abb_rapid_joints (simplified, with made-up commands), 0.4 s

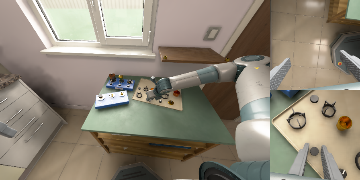R joints 96 48 -117 126 -128 62 80, 587 -210 803, 44 9 -89, 20 -98 0, 31. L joints 0 88 31 133 111 -113 47, 331 466 1025, 0 0 -100, 0 -100 0, 128. Torso joints 624. Base. Head -10 43. Camera 136 -13 1354, 72 -12 -69, -17 -99 0
T_ROB_R: MoveAbsJ [96.1,47.7,-116.7,126.1,-128.3,62.0,79.8], v10, fine, tool0;
T_ROB_R: g_MoveTo 31.2;
T_ROB_L: MoveAbsJ [-0.2,88.2,30.8,133.3,110.8,-113.1,47.1], v10, fine, tool0;
T_ROB_L: g_MoveTo 128.0;
Set_torso [623.7];
Set_base [0.0,0.0,0.0];
Set_head [-9.6,43.3];

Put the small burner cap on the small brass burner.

T_ROB_R: MoveAbsJ [96.4,47.4,-117.3,126.1,-128.6,61.6,80.2], v10, fine, tool0;
T_ROB_L: MoveAbsJ [-0.1,88.4,30.9,133.2,111.0,-113.0,47.1], v10, fine, tool0;
Set_torso [622.7];
Set_base [0.0,0.1,0.0];
